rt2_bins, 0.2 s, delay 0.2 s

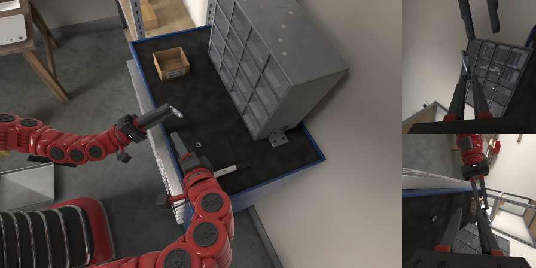R 702 -23 136, -1 88 -48, -10 47 87, 30. L 709 76 136, 88 -5 47, 42 -34 -84, 12. Camera 628 -257 699, 23 38 -90, 93 -37 8

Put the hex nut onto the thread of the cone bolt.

0 139 131 114 100 91 145 160 125 132 127 128 128 128 255
